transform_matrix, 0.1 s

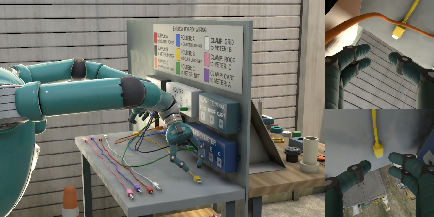R 607 -244 48, 12 -66 -74, 95 -13 28, 26, tips 0 -22 146, 12 21 147, -12 21 147. L 622 365 74, 10 72 -68, -87 -27 -42, 26, tips 0 22 145, 12 -22 147, -12 -21 147. Base. Camera 27 -1535 510, 34 92 -19, 94 -35 -1
right matrix: 0.278 0.953 0.123 0.607 0.738 -0.130 -0.662 -0.244 -0.615 0.275 -0.739 0.048; gripper: 0.026; thumb: 0.000 -0.022 0.146; index: 0.012 0.021 0.147; middle: -0.012 0.021 0.147
left matrix: 0.489 -0.866 0.100 0.622 -0.633 -0.274 0.724 0.365 -0.600 -0.417 -0.683 0.074; gripper: 0.026; thumb: 0.000 0.022 0.145; index: 0.012 -0.022 0.147; middle: -0.012 -0.021 0.147
base: 0.000 0.000 0.000

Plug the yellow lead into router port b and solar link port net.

right matrix: 0.278 0.953 0.122 0.608 0.738 -0.130 -0.662 -0.244 -0.615 0.274 -0.739 0.048; gripper: 0.025; thumb: 0.000 -0.021 0.146
left matrix: 0.491 -0.869 0.053 0.623 -0.623 -0.309 0.719 0.365 -0.608 -0.386 -0.693 0.077; thumb: 0.000 0.022 0.146; index: 0.012 -0.021 0.147
